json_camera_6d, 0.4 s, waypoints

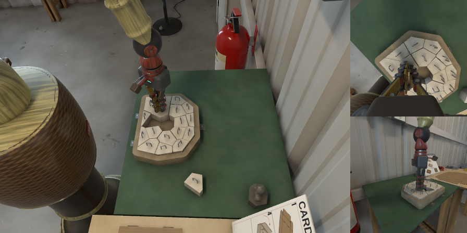R -51 -36 931, 9 60 80, 80 43 -42, 3. Base. Camera 780, -9 -60 -80
{"arm": {"position": [-0.051, -0.036, 0.931], "rotation": [0.596, -0.673, 0.438, 0.798, 0.434, -0.418], "gripper": 0.003}, "base": [0.000, 0.000, 0.000]}

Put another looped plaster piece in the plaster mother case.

{"arm": {"position": [-0.050, -0.035, 0.934], "rotation": [0.595, -0.675, 0.435, 0.797, 0.431, -0.423], "gripper": 0.017}, "base": [0.000, 0.000, 0.000]}
